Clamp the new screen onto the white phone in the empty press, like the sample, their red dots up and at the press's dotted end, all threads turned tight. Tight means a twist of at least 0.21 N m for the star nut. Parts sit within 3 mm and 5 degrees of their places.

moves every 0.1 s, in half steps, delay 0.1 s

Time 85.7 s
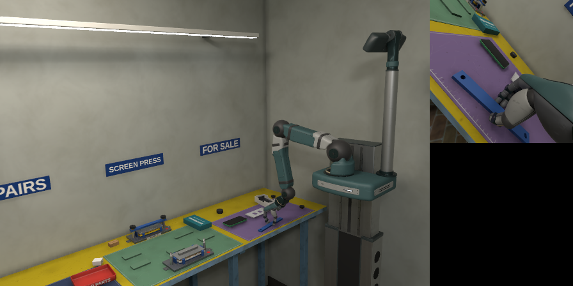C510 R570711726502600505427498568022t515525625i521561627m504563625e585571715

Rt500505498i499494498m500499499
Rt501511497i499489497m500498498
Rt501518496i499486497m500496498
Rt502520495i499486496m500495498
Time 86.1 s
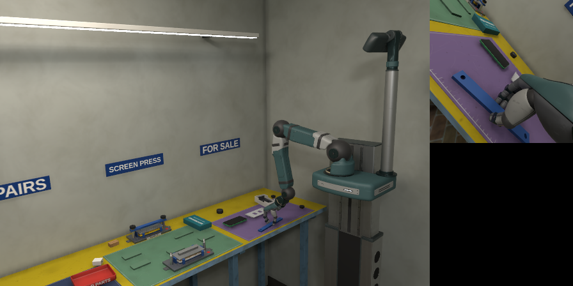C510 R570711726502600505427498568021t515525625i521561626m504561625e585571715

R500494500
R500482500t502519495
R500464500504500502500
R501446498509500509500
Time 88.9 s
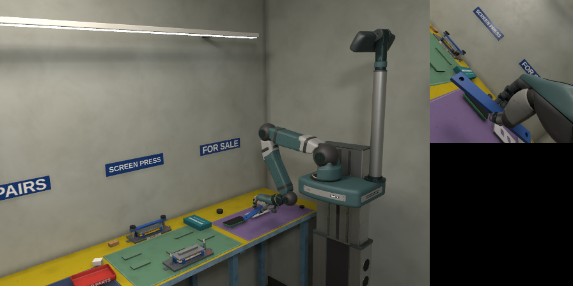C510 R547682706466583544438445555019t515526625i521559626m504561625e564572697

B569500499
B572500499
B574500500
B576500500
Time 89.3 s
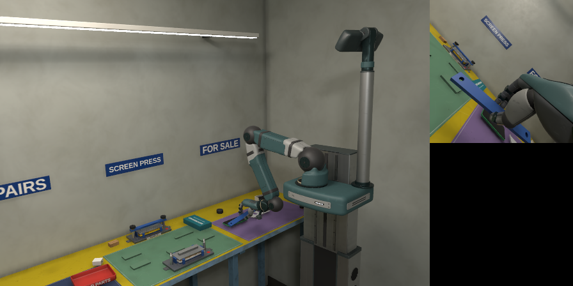C510 R528682690466583544438445555019t515526625i521559626m504561625e542572679

B577500500
B577500500
B576500500
B574500500
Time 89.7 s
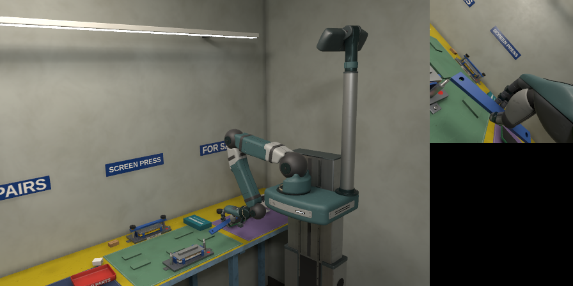C510 R501682667466583544438445555019t515526625i521559626m504561625e519572659

B571500499
B569500500
B565500500
B560500500
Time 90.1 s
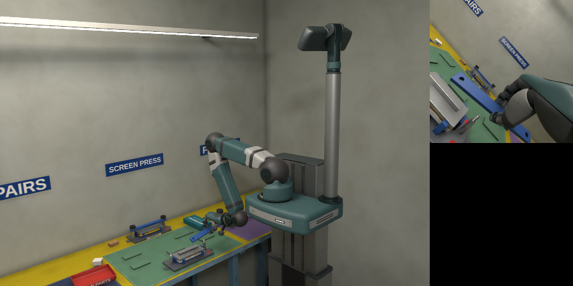C510 R479682648466583544438445555019t515526625i521559626m504561625e496572640

B554500500
B548500500
B542500500
B536500499
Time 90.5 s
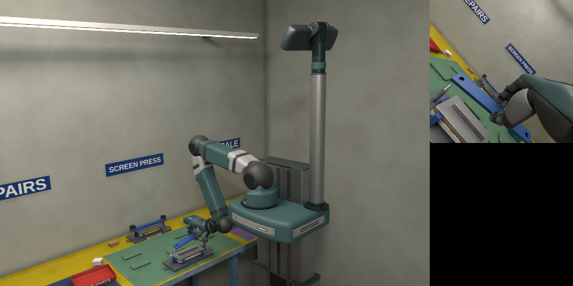C510 R462682634466583544438445555019t515526625i521559626m504561625e478572625

B529500500
B521500500
B513500500
hold
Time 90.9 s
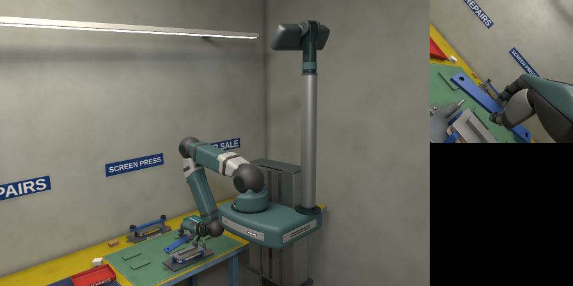C510 R454682627466583544438445555019t515526625i521559626m504561625e469572617

hold
hold
R503498508493502496500 B500500500
R503498515487504491500
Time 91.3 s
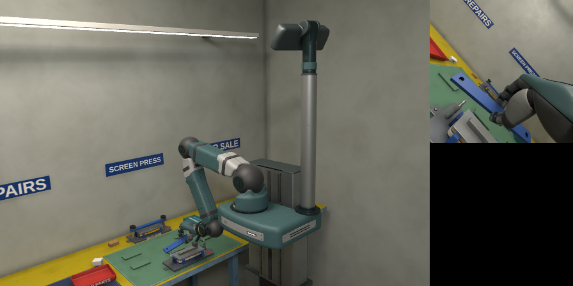C510 R454682627466583544438445556019t515526625i521559626m504561625e468572616

R504496527480508486500
R506496532475508483500
R508496533472510481500
R509498531472510481500
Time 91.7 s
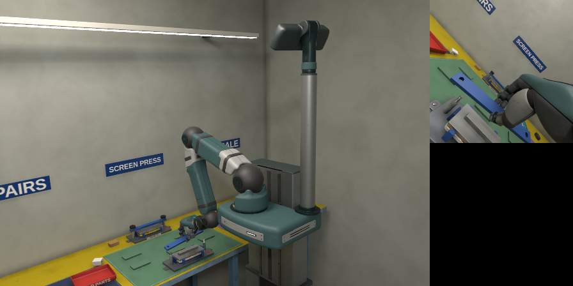C510 R455682632477592533436461566019t515526625i521559626m504561625e472561616

R509500531472510481500
R509504531472510481500
R506516523475508483500
R503528515479504485500
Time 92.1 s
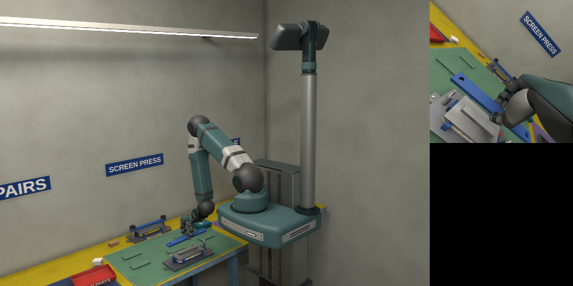C510 R457683638491599515438483576019t514526625i521559626m504561625e479548614

R501534507484502487500
R500528504488502492500
R500516500
R500504500i500487495m500497499
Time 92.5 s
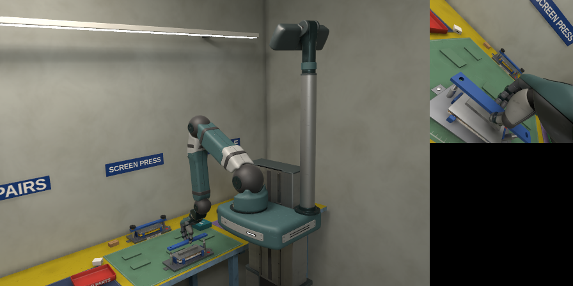C510 R457689639499600504438496578019t514526625i521559626m504561625e480549615

hold
hold
R500508500
R500516500
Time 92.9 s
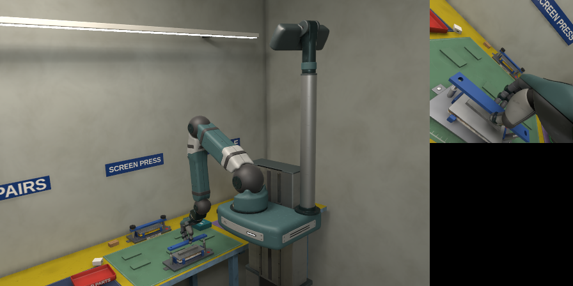C510 R457690639499600504438496578019t514526625i522559626m504561625e480550615

R498520499
R497518501
R500518500
R501520498
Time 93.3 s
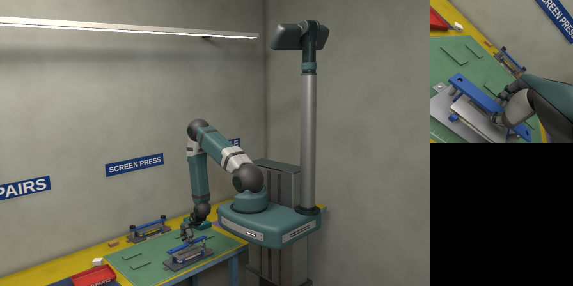C510 R457693639499600504438496578019t514526625i522559626m504561625e479553616

R500526500t504519495m500496499
R500528500t502519495m500495498
R500524500
Ri499489497
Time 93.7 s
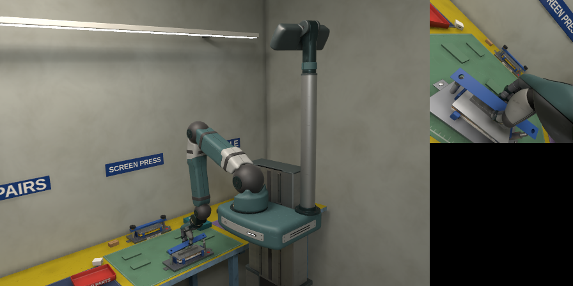C510 R457697639499600504438496578003t516536623i521552624m504558624e478556617

R500502500t500505498i499494498m500498499
Rt501504499i499493498m500498500
Rt501505498
Rt501506498
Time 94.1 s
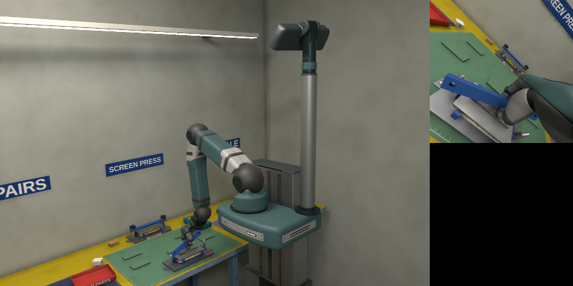C510 R457698639499600504438496578000t515539622i521550624m504555623e477558618

R500498500t501508498i499493497m500498500
R501486498
R500472500i499492497
R495458506496500498500m500499500
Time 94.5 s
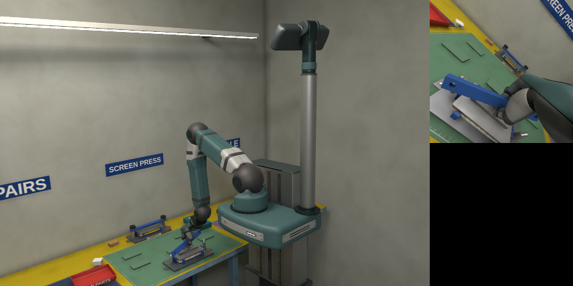C510 R457696639499600504438496578000t514539622i520550624m504554623e478557618

R485454517492502498500i500491497m500499500
R466466541484508496500t501509497m500498500
R449486561477512493500
R438500574473514491500
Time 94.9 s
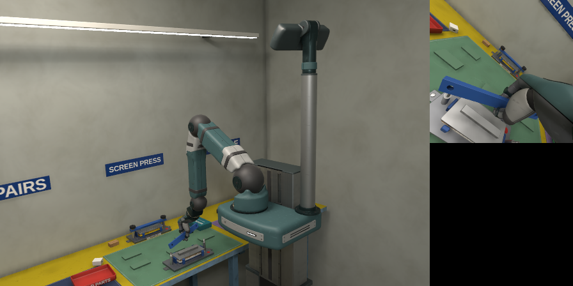C510 R454689642500600499440501580000t514538623i521549624m504553624e480548614

R436506573471516490500
R439510572473516491500
R441516568474516489500
R450536560478514491500
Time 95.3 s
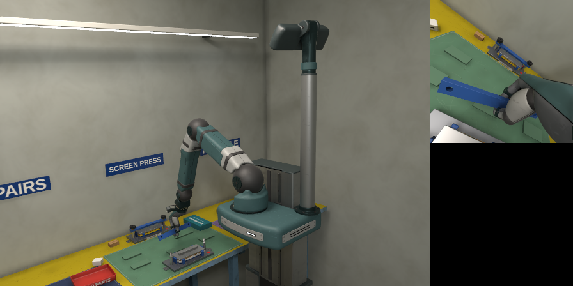C510 R440690658507597477451524584000t514539623i521549624m504552624e479553616

R457554550484512492500t502510497m500498499
R466560541489508495500
R473554531493506496500
R482542522496506498500
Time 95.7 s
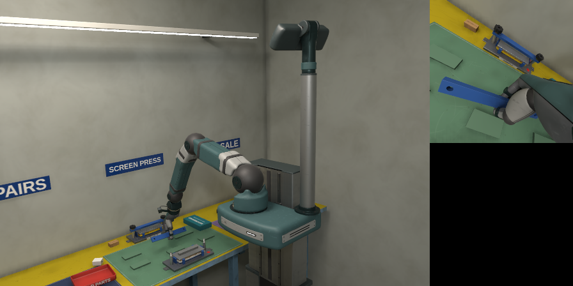C510 R432701667510593464459536584000t514539623i521549624m504552623e475569621

R488528514498504499500
R494512508
hold
R500500500
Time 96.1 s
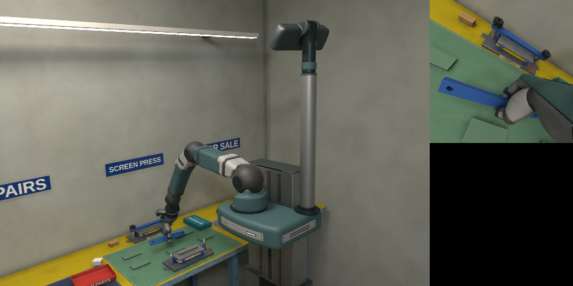C510 R429706670510592462461538584000t514539623i521549624m504552623e473578622

Ri499491497m500497499
hold
R492504498501502503500
R484510496503502504500
R486516497504504506500
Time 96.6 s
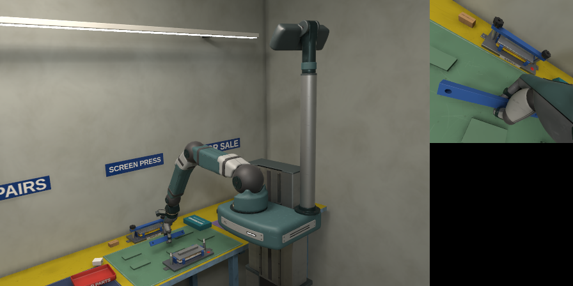C510 R429706670509592463461538584000t513538623i522549625m504550623e473579622

R492516503505506507500
R498516504507506508500
R500512500507502508500t502509498i498493497
R503506495512500508500t501503499i499498499m500499500
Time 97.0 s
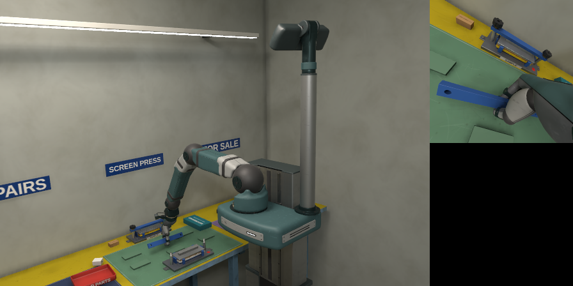C510 R427709670504594466463533587000t513538623i522549625m504550623e472581622

R506500488514500512500t500499500i500501500m500501500
R507498486518500514500t500497500i501503500m500504500
R506498488518500514500t500500499i501500500m500501500
R505500491520498514500t500498500i500501500m500502500
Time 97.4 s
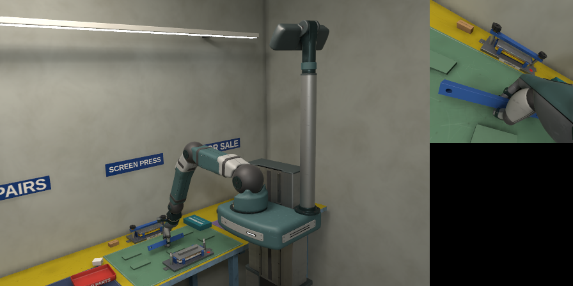C510 R427710669496597475461522589000t513537623i522551625m504551623e472578622

R504502493520496513500t501494500i500507500m500507500
R503502495518494509500t501487501i500518499m500513501
R502502496515492505500t502492501i500514500m500509502
R498502499513490502500t501491501i499513500m500511502
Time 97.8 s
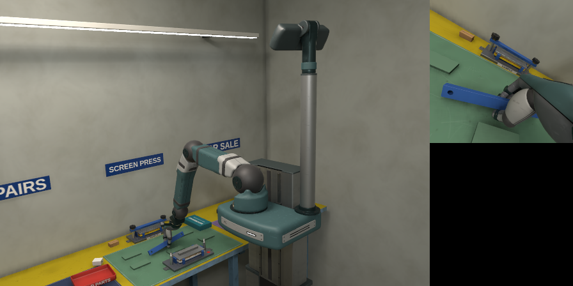C510 R428710668488599488457506590012t514531623i522557625m504559623e472577621

R496502503510488498500t501496501m500508501
R495502506508486493500t501496500i499506500m500508500
R495502506508484493500t501497500m500506500
R495502506509484491500t500496500i500505500m500506500
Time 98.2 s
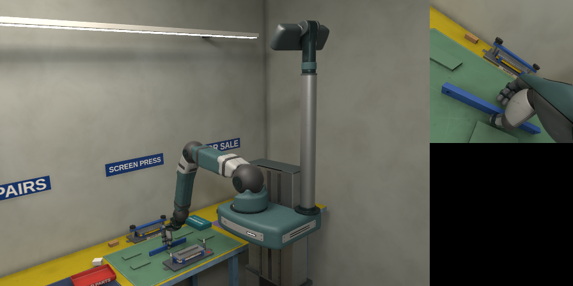C510 R427711668490599495450500586032t515523624i521570625m504570625e472578621

R495500506507484490500t500495500i500505500m500506500
R495500506506486492500i500505500m500506500
R497502505505488494500t500496500i500504500
R498500504505492496500
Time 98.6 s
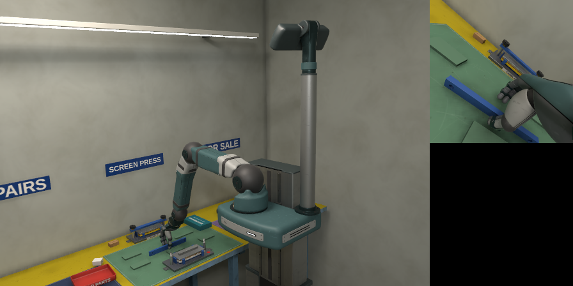C510 R426711670497600499440499580044t515518624i521576625m504577625e472579621

R499500502502494496500t499498500
hold
hold
R500502500t498499500
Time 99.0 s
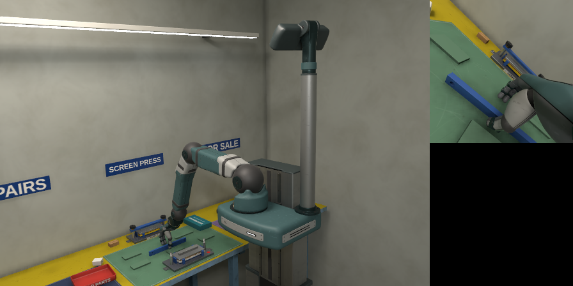C510 R426711670499600501437499577048t516515624i521578625m504579625e471579621

hold
R500500500
R502490501
R502482501
R498482504
R495492506t501500500
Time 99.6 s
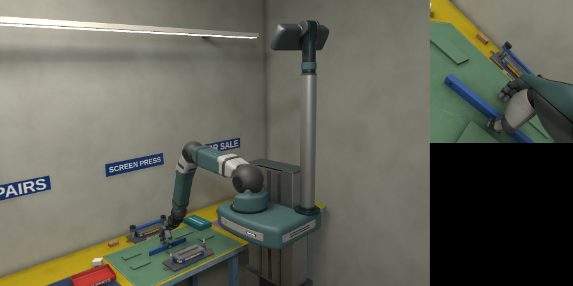C510 R426709671499600501437499578049t514515624i521578625m504579625e472577621

R493496510
R492496512
R493496510
R495498506t500501500
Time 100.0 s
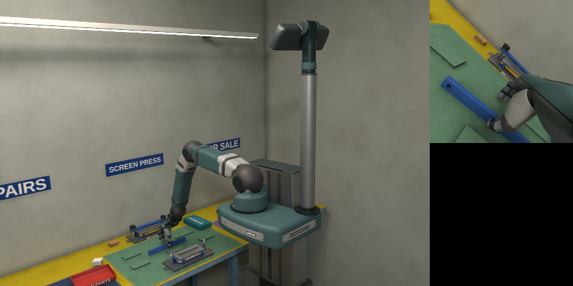C510 R425708672499600501437499578049t515515624i521578625m504579625e472577621

R501502498
R506506492
R511510488
R512512486
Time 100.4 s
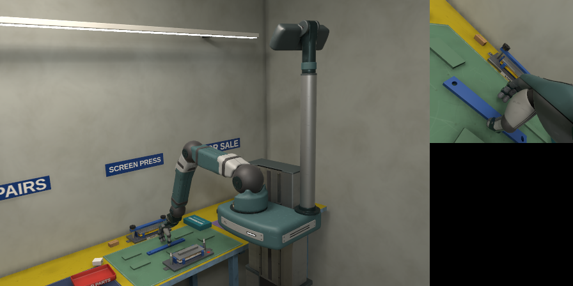C510 R425708672499600501437499578048t515515624i521578625m504579625e472577621

R507514490
R503512495
R501508498
hold
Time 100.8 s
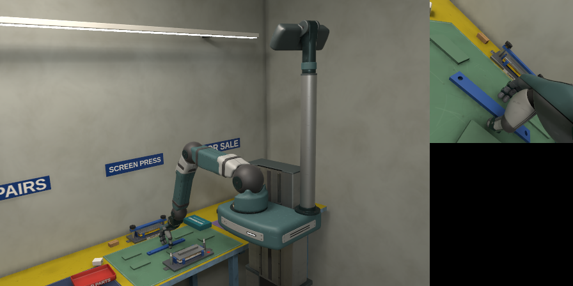C510 R426711670499600501437499578048t515515624i521578625m504579625e471579621

hold
R499502497t500502500i500499500
R498504495t500507499i500496500m500498500
R498504495t501512498i500493499m500496499
Rt502516498i500490499m500494499
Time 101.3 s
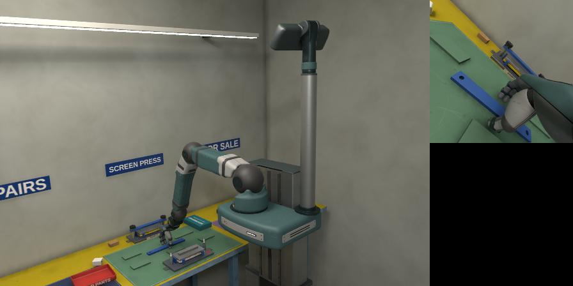C510 R426711670499600501437499577047t514516624i521578625m504579625e471579621

Rt502515498i500491499m500494499
Rt501512498i500493499m500495499
Rt501509498i500494499m500495499
R500500500t501507499i500494499m500495500
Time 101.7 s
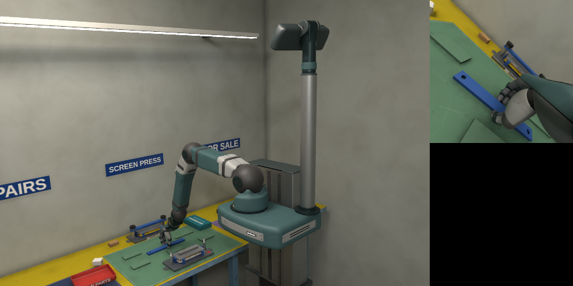C510 R426711669499600501437499577023t516531622i521567624m504572624e471579621

R500490500i500493499
R501476498t501507498i499492498m500496500
R502456496t501509498i499492499m500496500
R509440491i499492498
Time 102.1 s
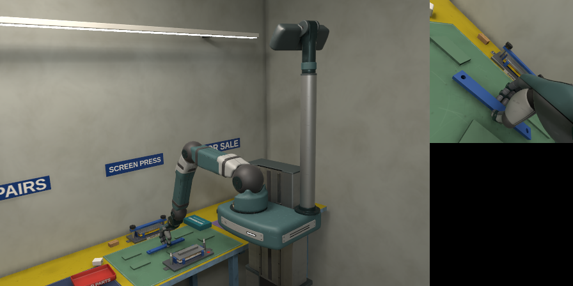C510 R426709670499600501437499577020t516532623i521566624m504568624e471577620

R518424482t501510497
R527420473t501511497i500491498m501496499
R528430472
R526448475
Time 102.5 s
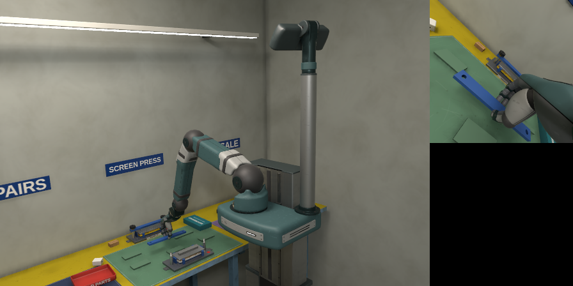C510 R429695666499600501437498577020t516532623i521566625m504567625e474563618

R514472485
R505490494
R500500500500500500500
R500500500
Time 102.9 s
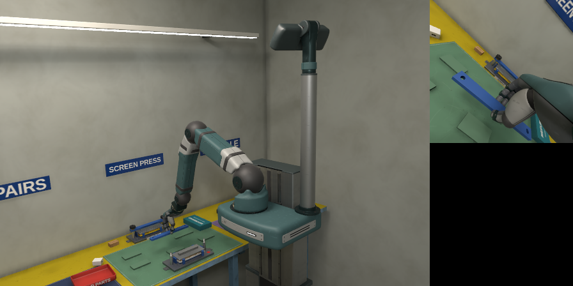C510 R433688663499600501437499578020t515531623i521565625m504567625e476555615

hold
Rt501512497i500491498m500495499
hold
R509500491
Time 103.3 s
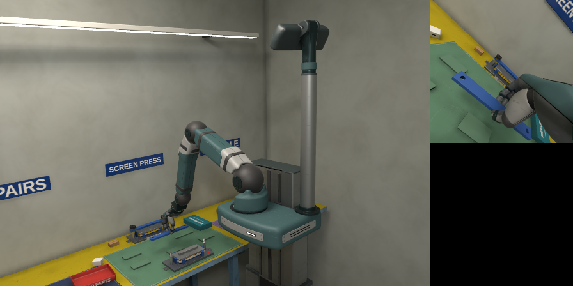C510 R433688663499600501437498578019t515531623i521565625m504567625e476555615

R529500474
R549500453500502500500
R566498437
R573498427498502499500
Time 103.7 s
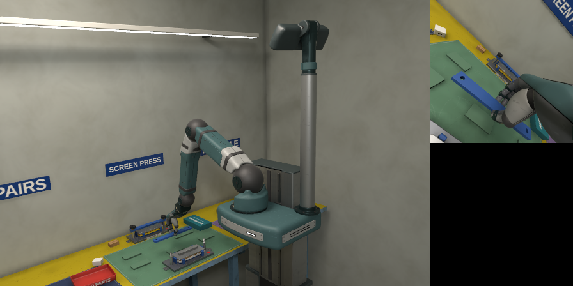C510 R440688656499600501437498578019t515531624i522565625m504566625e477553615

R577500424499502497500
R569502430
R556504443500502500500
R538510461
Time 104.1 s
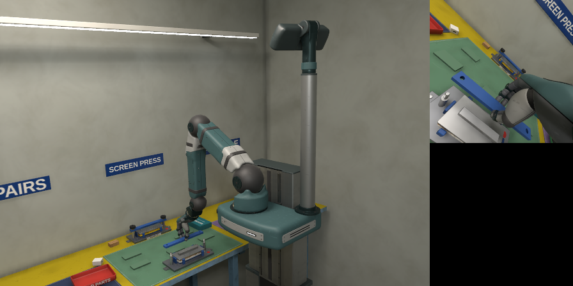C510 R454688642500600502438499579019t515531624i522565625m504566625e480548614

R520518479
R508518493
Rt502513496
hold
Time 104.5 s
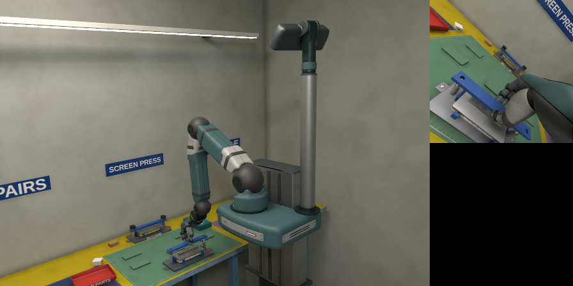C510 R458692638500600501439499579019t515531624i522565625m504566625e479551615

hold
R499502502498500499500
R497504501
hold
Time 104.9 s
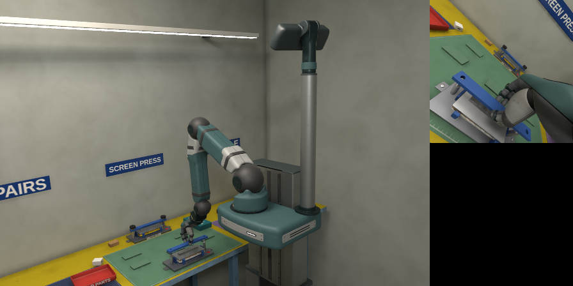C510 R458692638500600501439499579019t516531624i522565625m504566625e479551615

R500500500499502502500
hold
R500500500500500500500
hold
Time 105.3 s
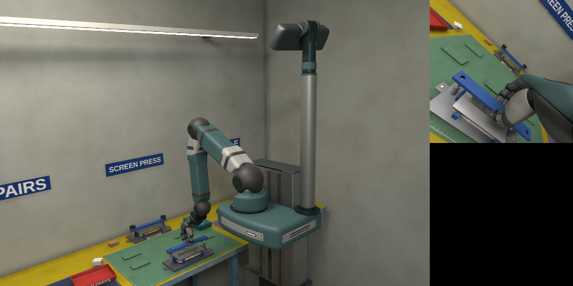C510 R458692638500600500440499580019t516531624i522565625m504566625e479551616

hold
R500500500501498498500
hold
R500502500501498498500
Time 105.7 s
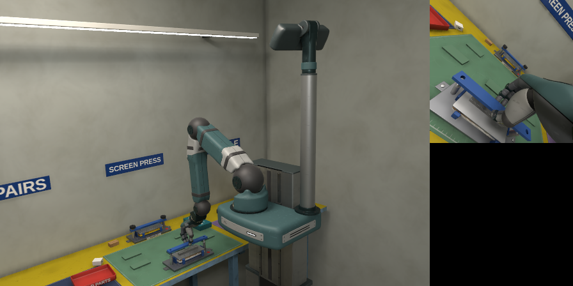C510 R458692638500600501439500579019t516531624i522565625m504566625e479551616

R500504500
R500508500
R501508498
R501506498
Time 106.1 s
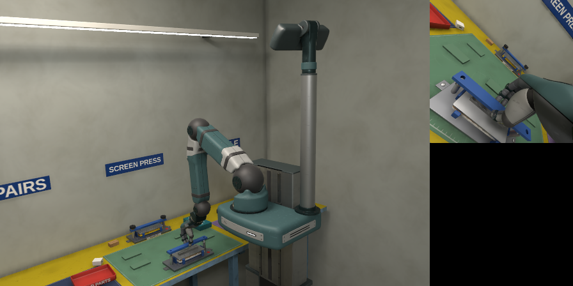C510 R458693638501600501438500579019t516531624i522565625m504566625e479552616

hold
hold
hold
R500504500
R500510500
